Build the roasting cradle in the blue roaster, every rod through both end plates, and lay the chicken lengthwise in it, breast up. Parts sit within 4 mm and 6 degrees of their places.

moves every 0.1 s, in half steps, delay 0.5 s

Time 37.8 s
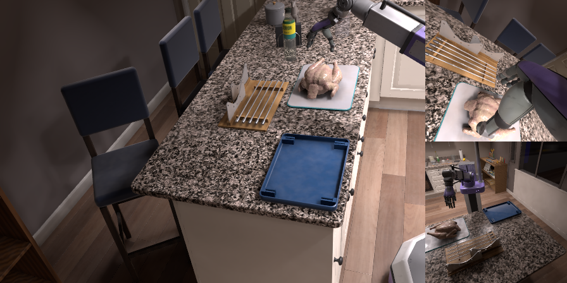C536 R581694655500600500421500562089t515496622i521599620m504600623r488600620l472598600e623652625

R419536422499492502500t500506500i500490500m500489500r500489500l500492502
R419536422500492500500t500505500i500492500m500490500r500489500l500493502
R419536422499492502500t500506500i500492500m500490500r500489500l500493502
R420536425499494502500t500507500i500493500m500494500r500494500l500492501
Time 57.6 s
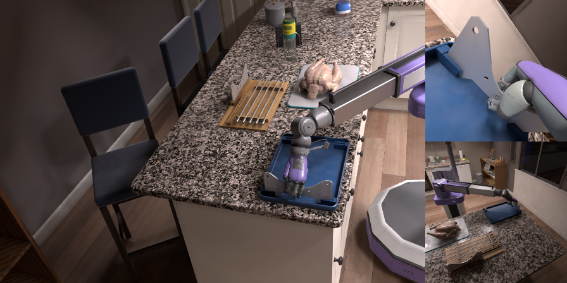C536 R533757509486599499474495403006t515537622i520559622m504558623r487556619l472555607e566706550

Rl500502500
Rl500502500
Rl499502500
hold
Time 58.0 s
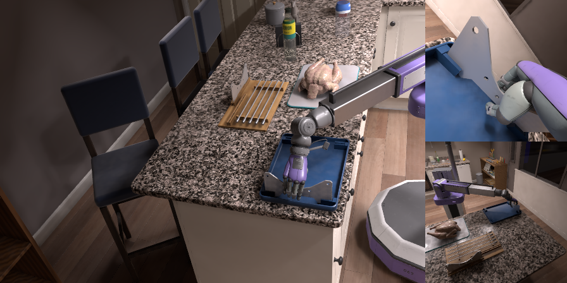C536 R533757509486599499474495403023t515529622i520567623m504566623r487566619l473567608e566706550

hold
R501482503
R501462503
R502440501
R501426503t500501500i500497500m500499500r500498500l501502500
R497410514500502500500i500498500m500501500r500497500l501499500
R494404533500508500500t500505499i500496499m500499500r500497500l501495500
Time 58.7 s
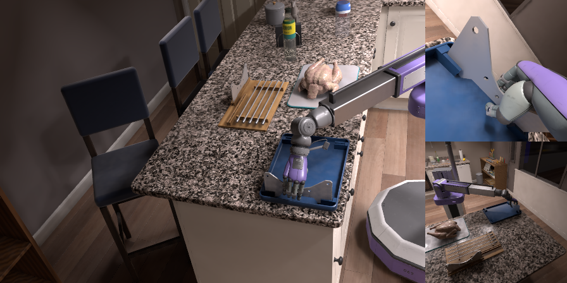C536 R533757509486599499474495403024t515528622i521567623m504567623r487567619l472572608e566706550

R488428568498516499500t500501500i500499500r500499500l500502500
R484462597498524499500i500499500m500501500r500499500l500500499
R478488617496528498500t500504499i500497500m500499500l500497500
R478498621499530497500t500500501i499500500l500501500
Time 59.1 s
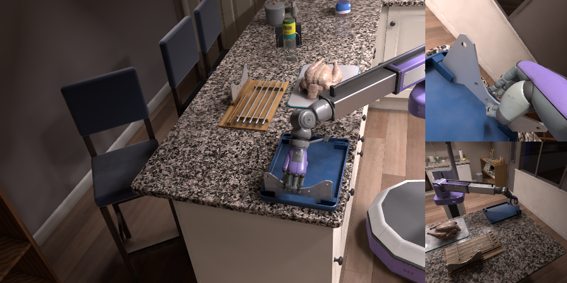C536 R533747510486599499474495403023t515528622i521566623m504567623r487567619l472572608e566698550

R475500622499532497500t500500501i499500500m500499500l500499500
R476500620499532497500t501505499i500498500m500498500l500497500
R476500620498530499500t500501500i500501500m500498500
R479502620498530499500t500499500l500497500
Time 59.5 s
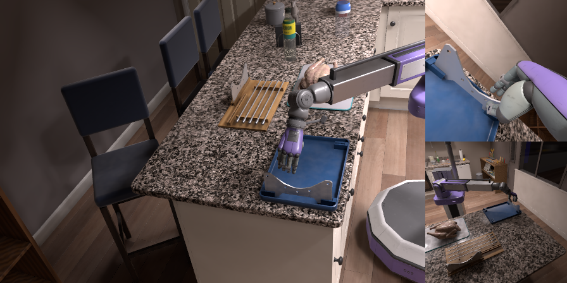C536 R530733523486599500463495407020t515530622i521563623m504567623r487564619l473571608e567686564

R478502621498530499500
R479500620499530497500
R477500619501530498500
R477498619501530498500
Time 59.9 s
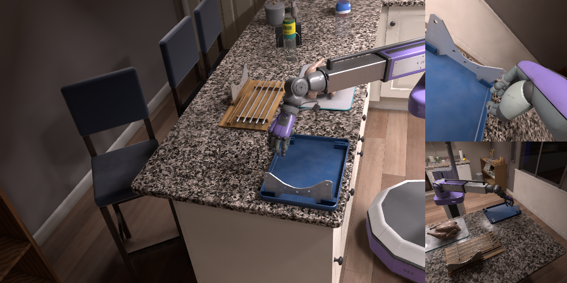C536 R525733547488599501445494417014t515534621i521561623m504565623r487564619l472568608e568687582

R477500619498530499500
R478500621498530499500
R478500621498530499500
R478498621499530497500
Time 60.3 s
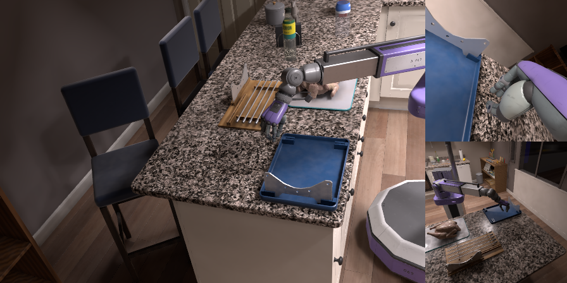C536 R521734567490599501431494428017t515532622i521563623m504564623r487564619l472566608e568687595

R478500621499530497500
R478500621499530497500
R477500619500530500500
R477498619500530500500
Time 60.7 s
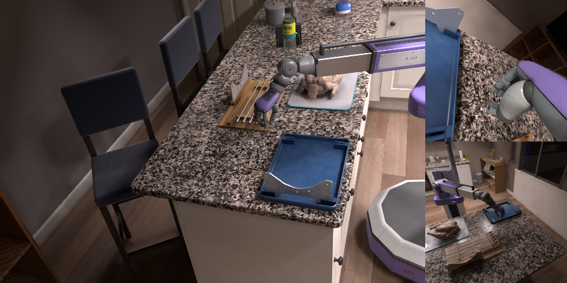C536 R516735590491600502418494443017t515532622i521563623m504564623r487564619l472566608e567688611

R479498620499530497500
R479498620499530497500
R479500620499532497500
R479500620500530500500
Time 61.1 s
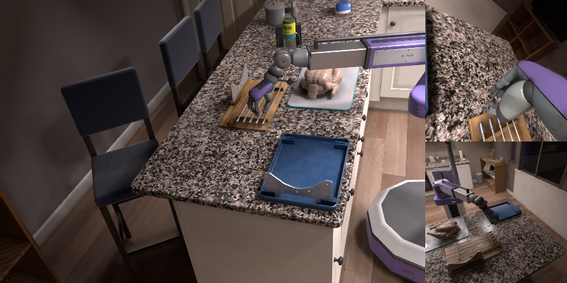C536 R511735614494600502408495461017t515531622i521563623m504564623r487564619l472566608e564688627

R478500621498530499500
R478498617498530499500
R477498619499532497500
R479498620501530498500
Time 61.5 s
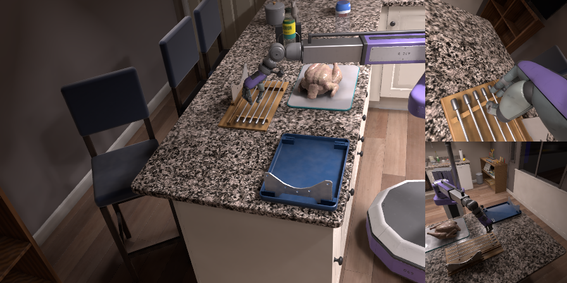C536 R507735637496600502402496480017t515531622i521563623m504564623r487564619l472566608e560688643

R479500620500530500500
R480500618500530500500
R479498615498530499500
R482498610499528497500
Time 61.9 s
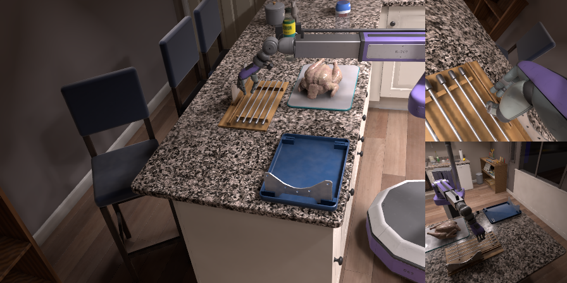C536 R501736663498600501400497504017t515531622i521563623m504564623r487564619l472566608e554688662

R485498587500522500500
R491498561500516500500
R497496532
hold
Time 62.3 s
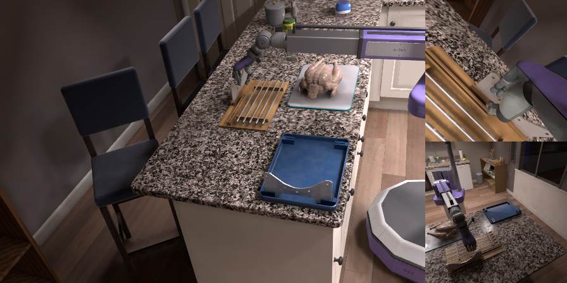C536 R497736683499600500402499521017t515531622i521563623m504564623r487564619l472566608e550688674

hold
R503498499
hold
hold
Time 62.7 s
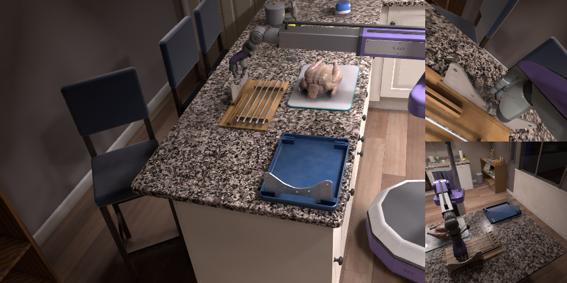C536 R493736700500600499407500536017t515531622i521563623m504564623r487564619l472566608e545688686

hold
R505496498
hold
hold
hold
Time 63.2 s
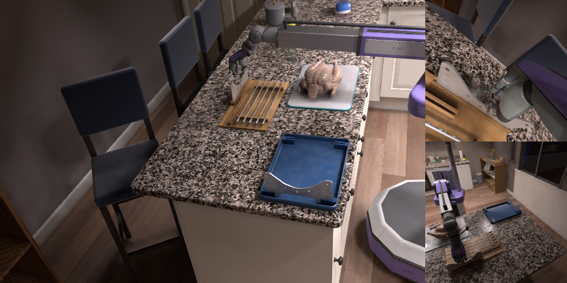C536 R493736702500600500407500537017t515531622i521563623m504564623r487564619l472566608e544688687

R502516501
R504536502
R504554502
R504556502
R504552502
R504544500
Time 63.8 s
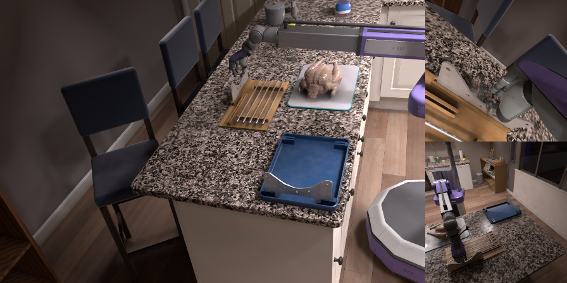C536 R493736702500600500407500537017t515531622i521563623m504564623r487564619l472566608e544687687

R504526500
hold
hold
Rt500501500i500498500m500499500r500498500l500498500
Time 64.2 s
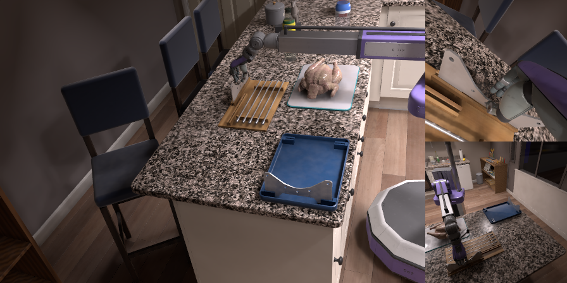C536 R493745702500600500407500537017t515531622i521563623m504564623r487564619l472566608e544695687

Rt500505500i501495499m500496500r500495500l500494500
Rm500496500r500495500
Rt500504500i500496499m500496500r500495500l500494500
Rt500504500i499500500m500496500r500495500l500493499
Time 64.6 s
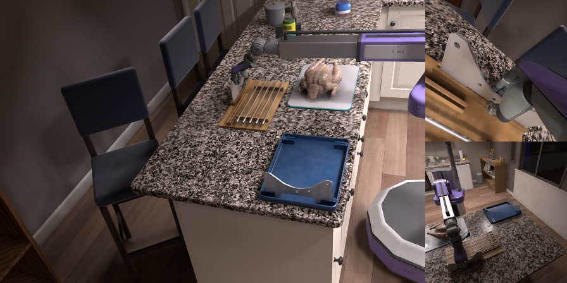C536 R493752702500600500407500537017t515531622i521563623m504564623r487564619l472566608e545701687

Rt500504500i500501500m500496500r500495500l500494499
Rt500504500m500495500r500495500
Rt500502500m500495500r500499500
Rt500499499i500501500m500495500
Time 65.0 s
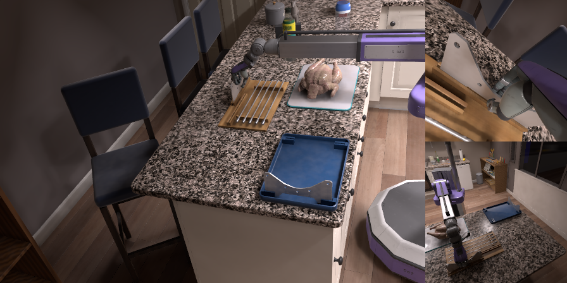C536 R493752702500600500407500537009t515536622i521559622m504560623r487559619l472560608e545701687

Rm500501500
Rm500501499
Ri500501501
Ri500504501m500499499l500505501
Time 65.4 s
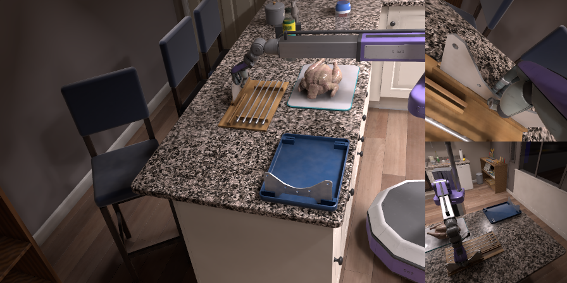C536 R493752702500600500407500537004t515538623i521559622m504555623r487555620l472554607e545701687

Rt500505498i500502500m500497499l500504501
Rt501511496i500498499m500495498r500499499
Rt502514494i499495498m500495498r500498499l501499500
Rt502512496m501495498
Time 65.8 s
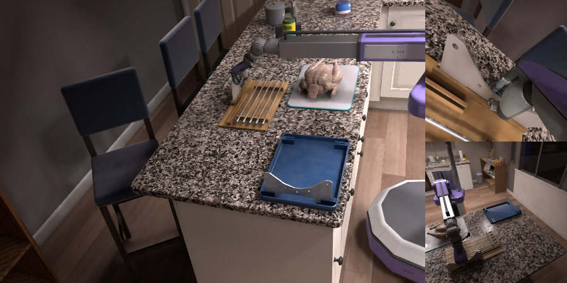C536 R493752702500600500407500537006t515537621i521560622m504556623r487555620l472554607e545701687

Rm501494497r501496499
R502496501t501510496m501493497
hold
hold
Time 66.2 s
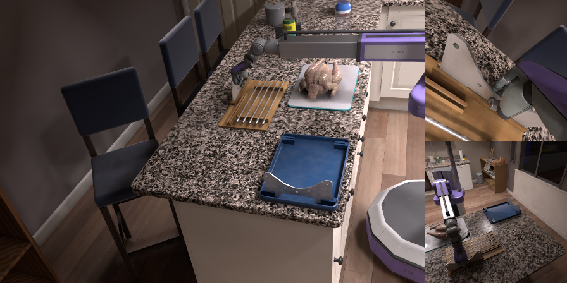C536 R493752702500600500407500537002t515541620i521560622m503556623r487556620l472558608e545701687

hold
hold
hold
R503478499
R503458499
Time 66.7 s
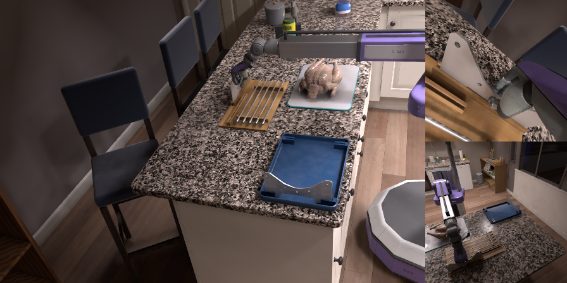C536 R493752702500600500407500537001t515541621i520558621m504556623r488556620l473557607e545701687

R503436499
R506426497500500500500t501510496
R516428477502492501500i500499500r500499499
R529438452502482501500t500507497i500494499m500496498
R546462425502472501500m500497499
R555484407502466501500t499507497
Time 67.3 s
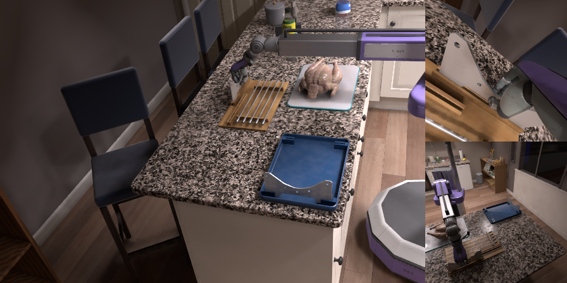C536 R493746702500600500407500537000t516541620i520558621m504555623r488555620l473557607e545696687

R562498397502462501500m500496498
R561500394502460501500
R563498395502460501500
R562498393502460501500
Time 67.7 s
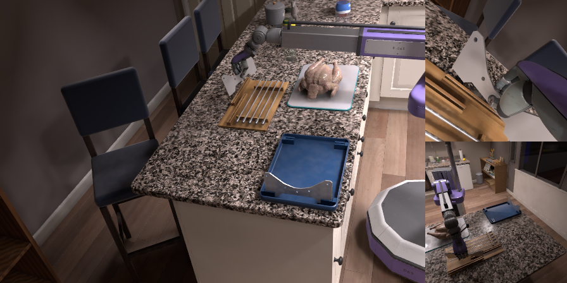C536 R497735696499600501405499530000t517543620i520560622m504553622r488553619l473557607e548687684

R561500394500460500500
R561500394500460500500
R561500394502460501500
R561498394502460501500
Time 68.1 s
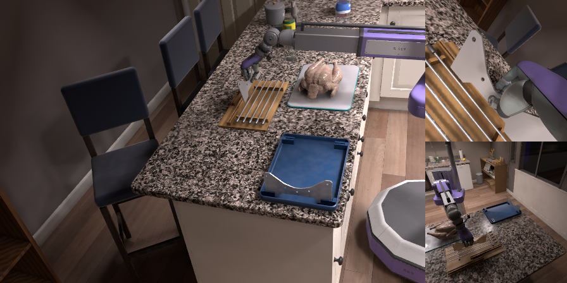C536 R508734677498600502400498505000t516542620i520559622m504553622r488553619l473557607e560687673

R562500393502460501500t498508497
R561500394501460498500
R561500394501460498500
R561498394500460500500
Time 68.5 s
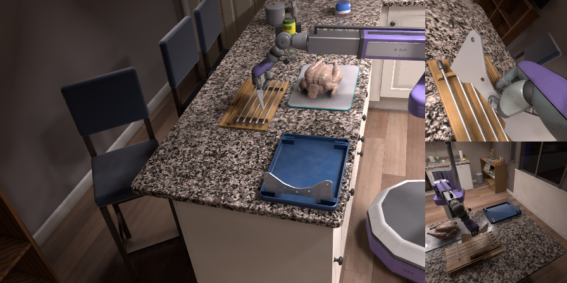C536 R519735657497600503402498479000t516542620i520559622m504553622r488553619l473557607e571687660

R560498396502460501500
R563500395502460501500
R561500394502460501500
R562500393500460500500
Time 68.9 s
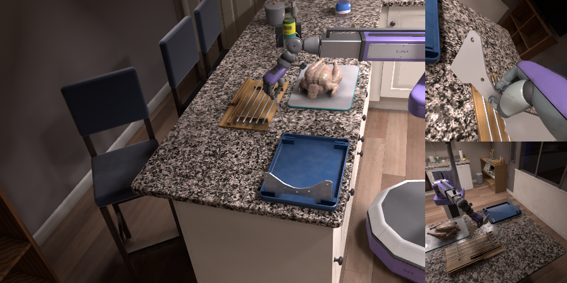C536 R531735636495600504411498454000t516542620i520559622m504554622r488553619l473557607e581688648

R561498394500460500500
R561500394502460501500
R558500400502462501500t499507497i500494498
R556500405503464499500
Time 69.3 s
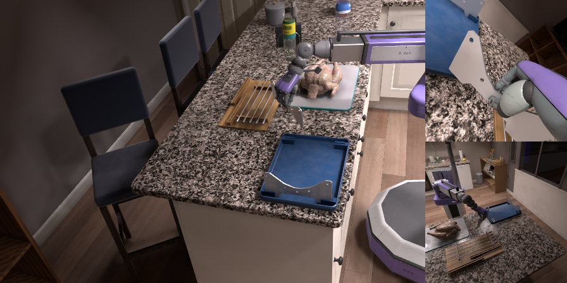C536 R544735613493600505429498430000t516542621i520559622m504554622r488553619l473557607e590688632

R544498424501472498500
R533498445500480500500
R516498472498488499500
hold
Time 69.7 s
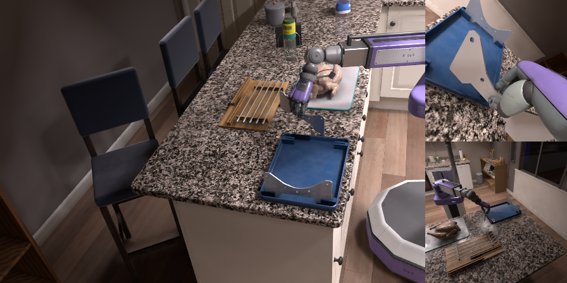C536 R556736593491599505450499414000t516542621i520559622m504554622r488553619l473557607e596688619

hold
R502496501
hold
R502498501497498501500
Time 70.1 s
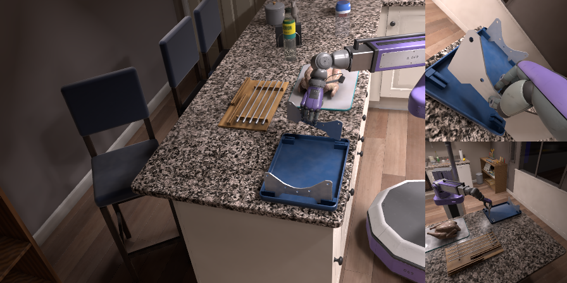C536 R562736581490599504463500407000t515542621i520558621m504554622r488553619l473557607e599688611

R501504503495494502500
R500508504492488503500
R503512504489484503500
R503512504487482504500
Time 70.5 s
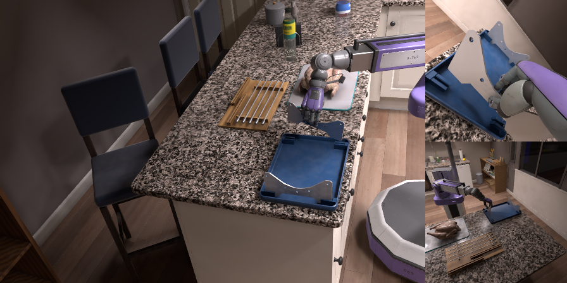C536 R563736581491600504464500407000t515542621i520558621m504554622r488553619l473557607e599688611

R502512505487482504500
R500512504487480503500
R500514504487480503500
R500512504489482503500
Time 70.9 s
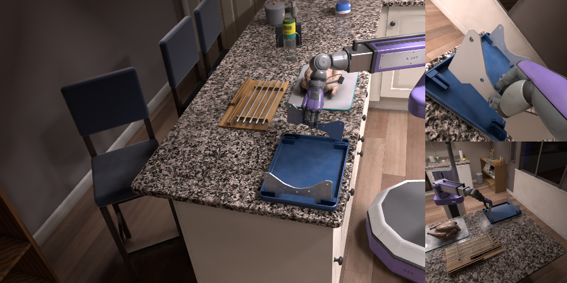C536 R562737581490599499469496405000t515542621i520558621m504554622r488553619l473557607e598690612

R502510505489486503500
R503508504493490501500
R502502501496494500500
R502498501
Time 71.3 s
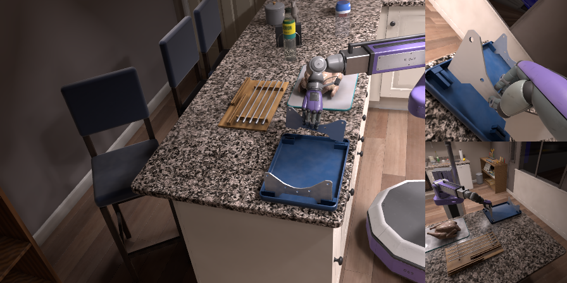C536 R562740581488599489482487403000t515542621i520558621m504554622r488553619l473557607e596694617

hold
hold
hold
R502506501503500499500
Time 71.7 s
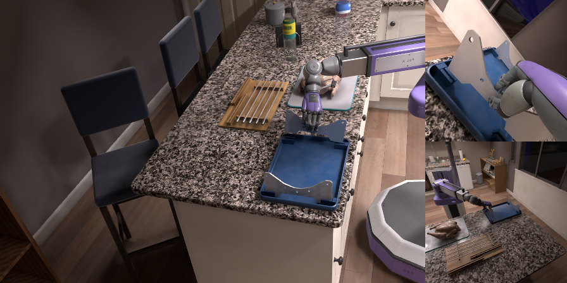C536 R562743582488598482490481402000t515542621i520558621m504554622r488553619l473557607e593698620

R502516501504498497500
R504528502
R504532502
R504530502497500496500
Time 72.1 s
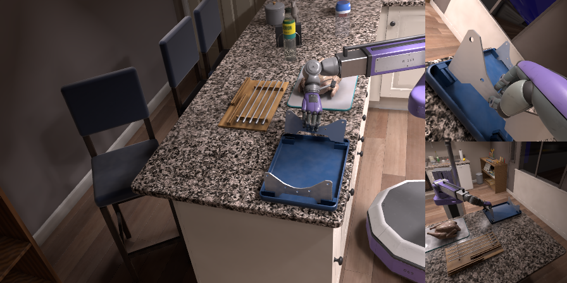C536 R562743582488598482491481402000t515542621i520558621m504554622r488553619l473557607e592699620

R502522501497500494500
R499516502496500491500
R499512502497500489500
R498510504497500492500
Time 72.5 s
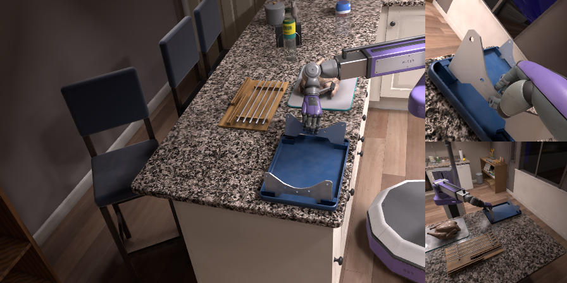C536 R562748582490598483492482402000t515542621i520558621m504554622r488553619l473557607e591702620

R499510502497500492500
R499506502
hold
hold
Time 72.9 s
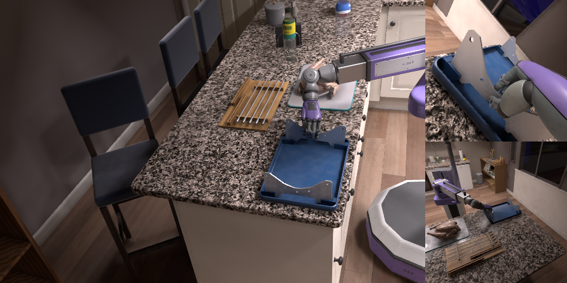C536 R562752582494598481491481402000t515542621i520558621m504554622r488553619l473557607e590706620

hold
Rt499503499i500497500m500498500
Rt501500500i500501500m500501500
Rt500499500r500501500l500501500
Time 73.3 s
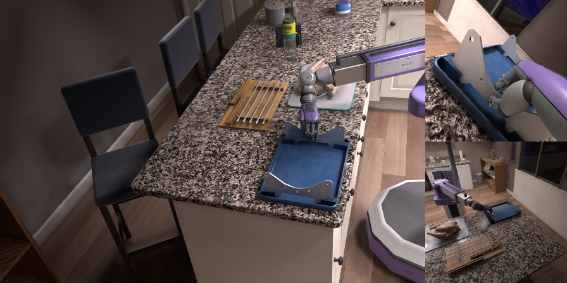C536 R562753582499598480490480403000t515542621i520558621m504554622r488553619l473557607e587708621

Ri500501500
Rt500499500i500503500m500501500r500502500l500502500
Ri500504500m500502500r500502500l500502500
Rt500495500i500505500m500505500r500506500l500505500
Rt500490500i500508500m500511500r500508500l500509500
Rt500490500i501508500r500509500l500507500
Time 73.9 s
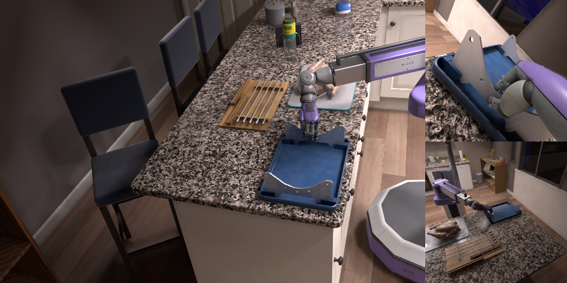C536 R562753582499598480490480403002t516541621i520560622m504555623r488554619l473557607e587708621

Rt500493501i501506501r500507501l500506500
hold
Ri500500501m500501500
Ri500498500r500501500
